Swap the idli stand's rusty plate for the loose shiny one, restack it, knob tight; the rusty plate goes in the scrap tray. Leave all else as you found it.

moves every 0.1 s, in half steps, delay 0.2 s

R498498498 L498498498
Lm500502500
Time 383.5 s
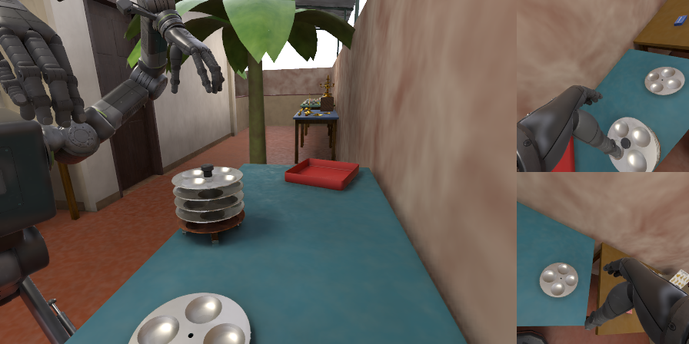C517 R435504337500600500585500447096t515488623i521606624m504606625r487607622l472604602e364473290 L461498421500600500415500553096t515512623i521394624m504394625r487393622l472396602e409491492

Li498500500m500519499r500511501l500502501
Li496500500m500544485r500542494l502524507
Li495500500m501555462r502564467l506554496
Lm502542456r503552448l507561468
Li498500500m502518468r502524456l505539455
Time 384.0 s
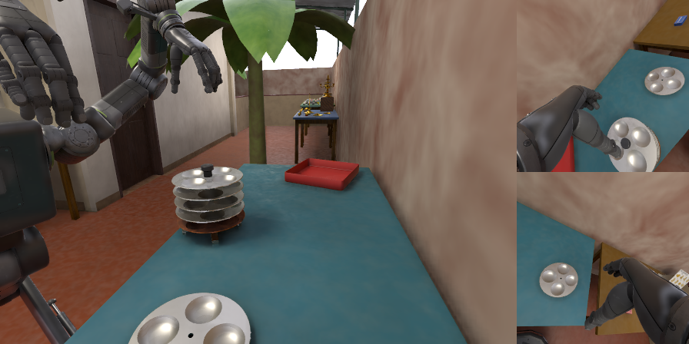C517 R435504337500600500585500447096t515488623i521606624m504606625r487607622l472604602e364473290 L461498421500600500415500553081t515512623i517394624m504438610r488437614l474422609e409491492

Lm501504487l501511465
Lm500501494r500500495l500499483
Lm500500496r500500498
Rm500498500 Lr500499496l501500497
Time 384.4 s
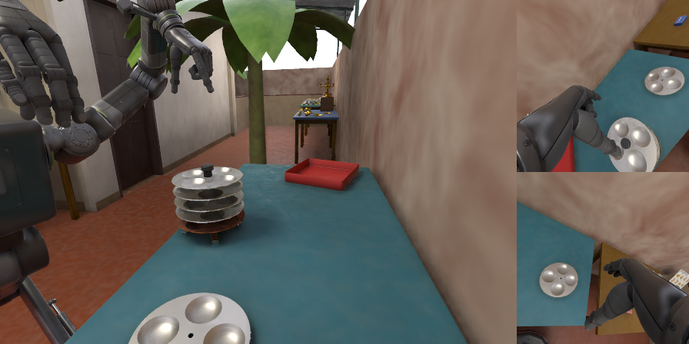C517 R435504337500600500585500447096t515488623i521606624m504606625r487607622l472604602e364473290 L461498421500600500415500553072t515512623i516395624m506456578r490461570l478461563e409491492

Ri498500500m500481499r500489501l500498501
Ri496500500m500456485r500458494l502476507 Lr500500498
Ri495500500m502445462r502437467l506446496 Lr500500499
Rm502458456r503449447l507439468
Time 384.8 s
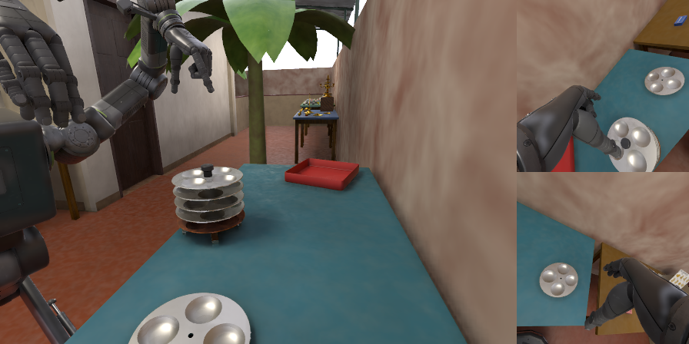C517 R435504337500600500585500447092t515488623i519606624m504585623r487591622l472598605e364473290 L461498421500600500415500553072t515512623i516395624m506456575r490460567l479461560e409491492

Ri498500500m502482468r502476456l505461455
Rr501496479l501489465
Rm500499494l500501483
Rm500500496r500500498
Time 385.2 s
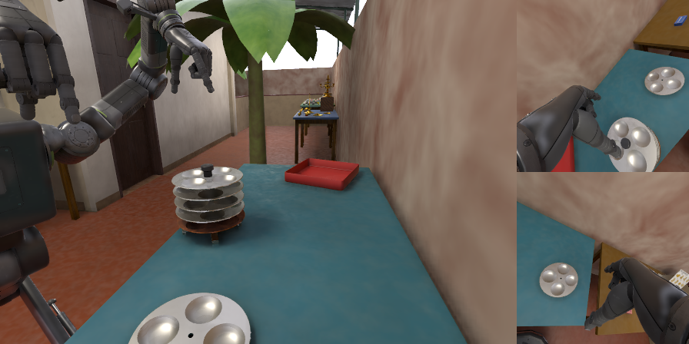C517 R435504337500600500585500447072t515488623i516605624m506544579r490540571l478538566e364473290 L461498421500600500415500553072t515512623i516395624m506456575r490460566l479461560e409491492

Rr500501496l501500497 B499502500
B496507499
Rr500500498 B492514498
Rr500500499 L497498506 B487521498
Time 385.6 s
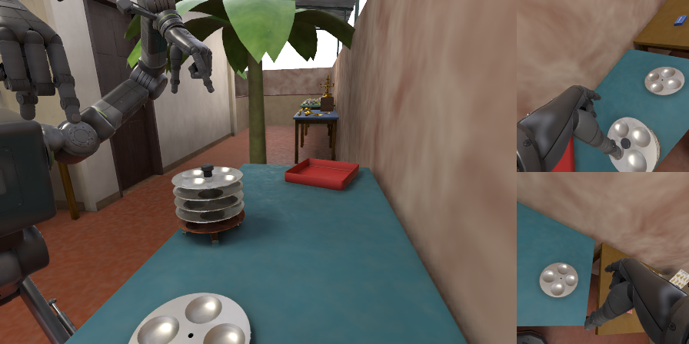C517 R435505337500600500585500447072t515488623i516605624m506544575r490540567l479539560e364473291 L461498421500600500415500553072t515512623i516395624m506456575r490460566l479461560e409491493

B483528498
B479534497
B477539496
B473545495
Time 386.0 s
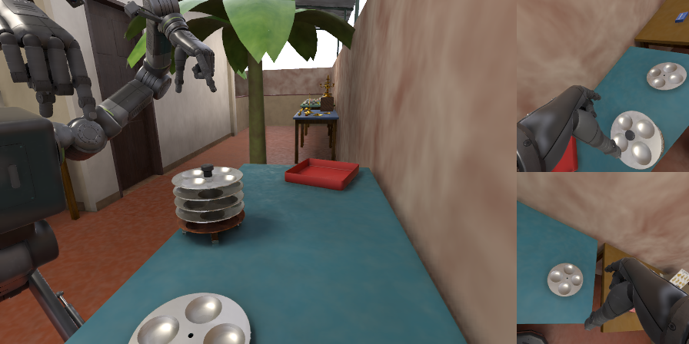C517 R435504350500600500585500447072t515488623i516605624m506544575r490540566l479539560e364473303 L461498434500600500415500553072t515512623i516395624m506456575r490460566l479461560e410492506

B470551495
R498498502 B467555494
B466558494
B464560494
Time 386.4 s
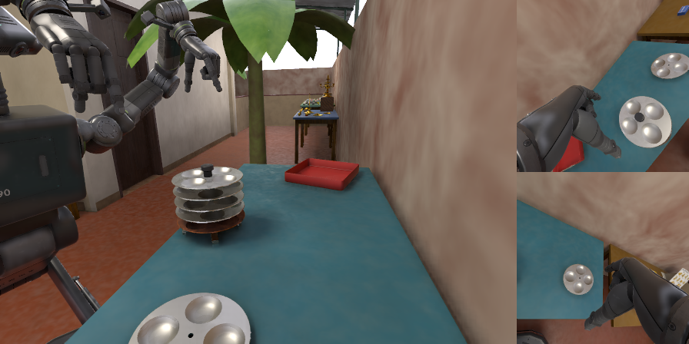C517 R435505371500600500584500445072t515488623i516605624m506544575r490540566l479539560e363473327 L463498455500600500416500555072t515512623i516395624m506456575r490460566l479461560e413492528

B463563494
B462564493
B462565493
B462564494
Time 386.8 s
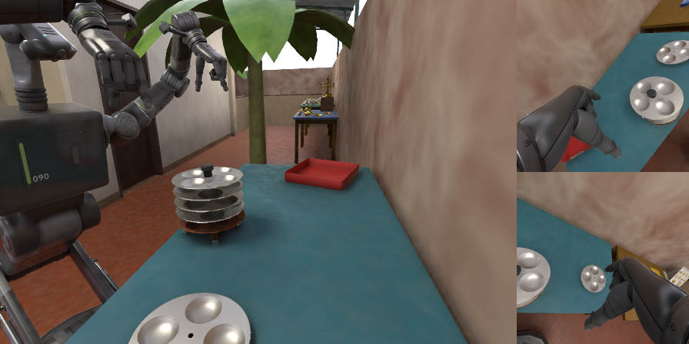C517 R435504400500600500583500444072t515488623i516605624m506544575r490540566l479539560e363473356 L465498483500600500417500556072t515512623i516395624m506456575r490460566l479461560e416492557

B463562494
B464560494
B465558494
B468554494
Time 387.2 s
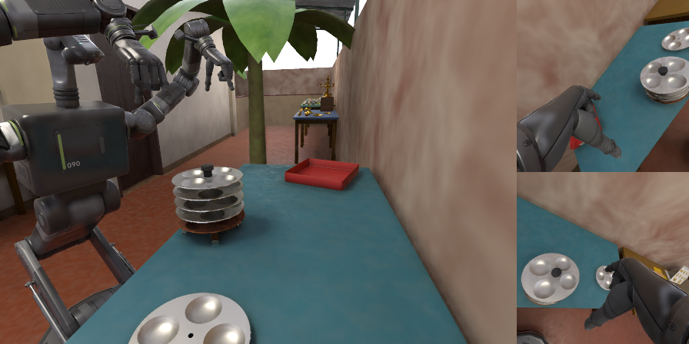C517 R436504429500600500582500442072t515488623i516605624m506544575r490540566l479539560e363473386 L467498512500600500418500558072t515512623i516395624m506456575r490460566l479461560e420491586

B470550495
B473546496
B476541496
B480534496
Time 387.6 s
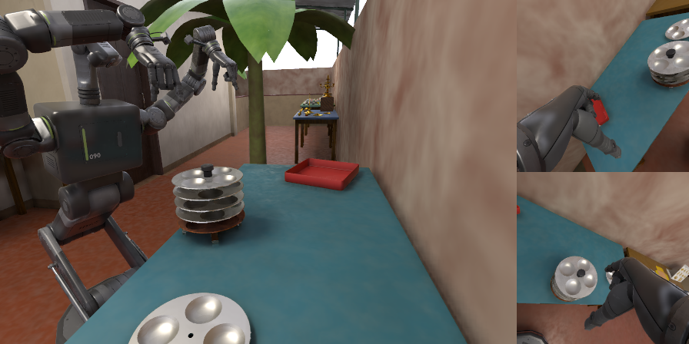C517 R437504453500600500581500441072t515488623i516605624m506544575r490540566l479539560e363473411 L469498535500600500419500559072t515512623i516395624m506456575r490460566l479461560e423491610

B483528497
B487521498
B491514499
B496507499
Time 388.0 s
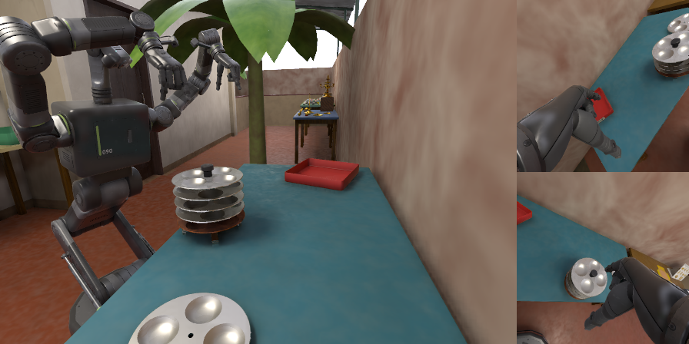C517 R438504466500600500580500440072t515488623i516605624m506544575r490540566l479539560e363473424 L471498548500600500420500560072t515512623i516395624m506456575r490460566l479461560e425491623

hold
hold
hold
hold
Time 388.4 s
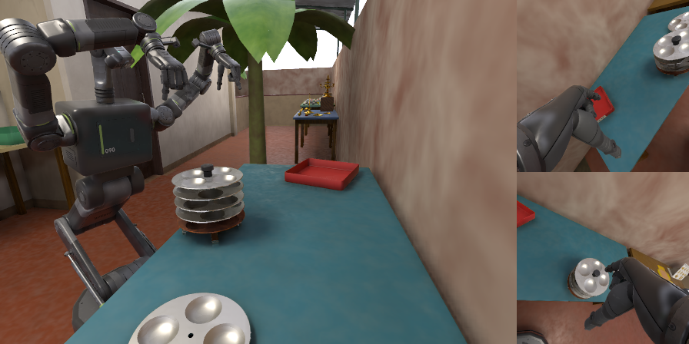C517 R438504467500600500580500440072t515488623i516605624m506544575r490540566l479539560e363473427 L471498549500600500420500560072t515512623i516395624m506456575r490460566l479461560e426491625

hold
hold
hold
hold
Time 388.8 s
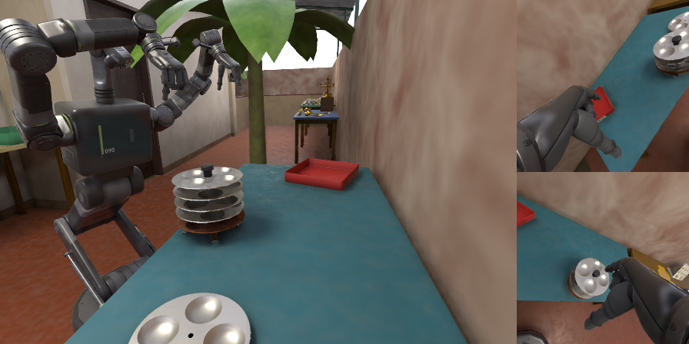C517 R438504468500600500580500440072t515488623i516605624m506544575r490540566l479539560e364473427 L471498550500600500420500560072t515512623i516395624m506456575r490460566l479461560e426492625

E497499
E479496
L498498500 E449490
E415483
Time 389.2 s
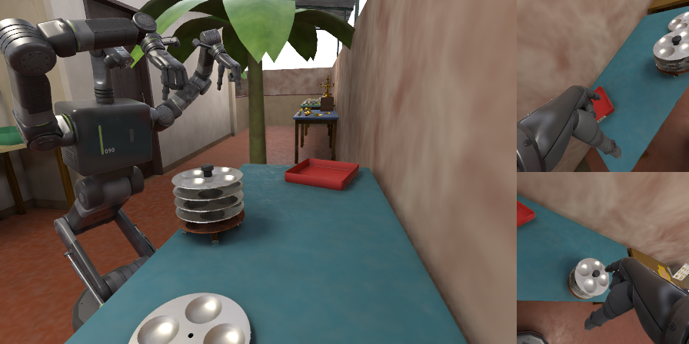C517 R438504468500600500580500440072t515488623i516605624m506544575r490540566l479539560e364473427 L471498550500600500420500560072t515512623i516395624m506456575r490460566l479461560e426491625

E390478
E382477
E394479
E423485
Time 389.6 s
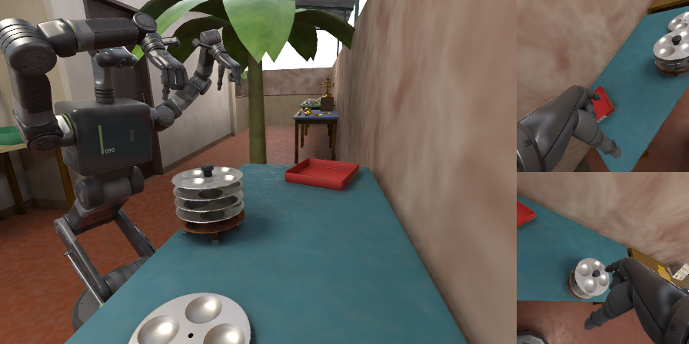C517 R438504468500600500580500440072t515488623i516605624m506544575r490540566l479539560e364473427 L471498550500600500420500560072t515512623i516395624m506456575r490460566l479461560e426492625

hold
hold
hold
hold
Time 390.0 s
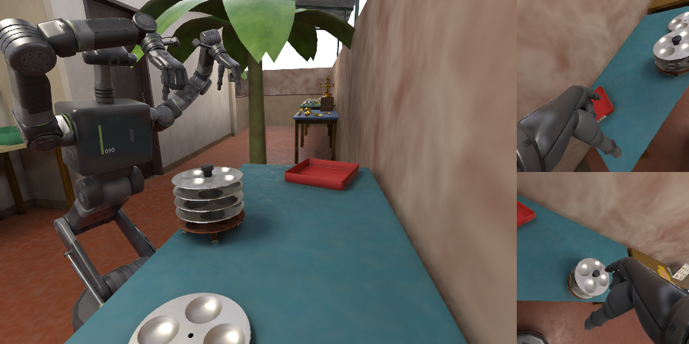C517 R438504468500600500580500440072t515488623i516605624m506544575r490540566l479539560e364473427 L471498550500600500420500560072t515512623i516395624m506456575r490460566l479461560e426492625

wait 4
L500498500500502500500
L501500502500504500500
L504504505500508500500
L504506509500512500500e503516508
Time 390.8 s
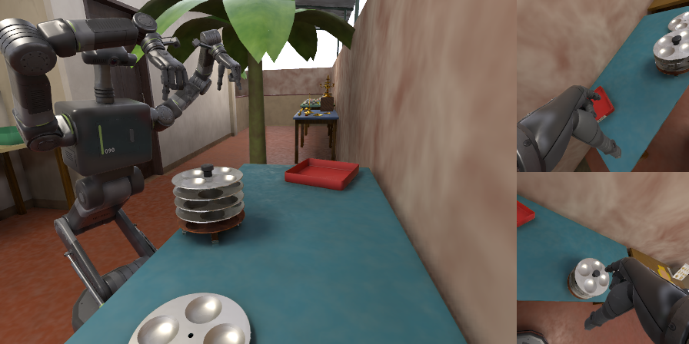C517 R438504468500600500580500440072t515488623i516605624m506544575r490540566l479539560e364473427 L471498550500600500420500560072t515512623i516395624m506456575r490460566l479461560e426492625

L508508511499516498500e502520509
L511510512499520498500e504524509
R497498500 L514514512499524498500e512530509
L515516514499528496500e513534510
